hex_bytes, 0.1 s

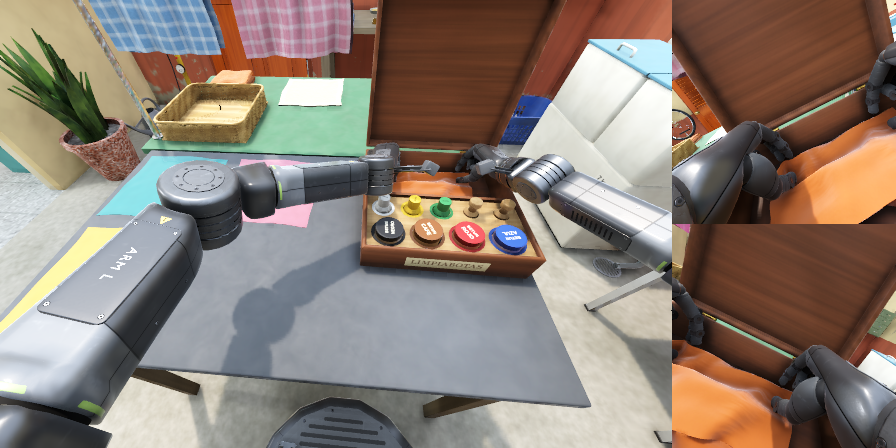R 324 447 548, -25 88 41, 8 -40 91, 9, tips 15 30 125, 16 63 125, 7 44 74, -10 40 66, -21 39 59. L 150 451 560, 29 88 37, -7 40 -91, 21, tips 15 -30 125, 24 -63 125, 7 -69 126, -10 -40 66, -21 -39 60. Base. Head 5 42. Camera 1282, -1 77 64, 100 1 0

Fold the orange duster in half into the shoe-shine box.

7FE7F27F3800800800E928008008008008008008008008008008008008008008008068037FB800800800C3F8008008008008008007F4811806800800800800800800800800800800800
